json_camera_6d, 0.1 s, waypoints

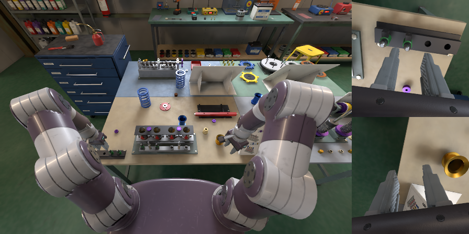R 288 165 718, 0 62 79, -41 -72 56, 38. L -412 171 762, 1 62 79, -100 -1 2, 35. Base. Head 0 52. Camera 1604, 0 -61 -79
{"right": {"position": [0.288, 0.165, 0.718], "rotation": [-0.911, 0.325, -0.255, -0.413, -0.716, 0.562], "gripper": 0.038}, "left": {"position": [-0.412, 0.171, 0.762], "rotation": [-0.019, 0.786, -0.618, -1.000, -0.009, 0.019], "gripper": 0.035}, "base": [0.000, 0.000, 0.000], "head": [-0.001, 0.908]}

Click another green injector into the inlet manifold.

{"right": {"position": [0.289, 0.165, 0.718], "rotation": [-0.913, 0.320, -0.254, -0.409, -0.718, 0.563], "gripper": 0.038}, "left": {"position": [-0.413, 0.180, 0.774], "rotation": [-0.026, 0.787, -0.616, -1.000, -0.018, 0.018], "gripper": 0.035}, "base": [0.000, 0.000, 0.000], "head": [0.001, 0.908]}
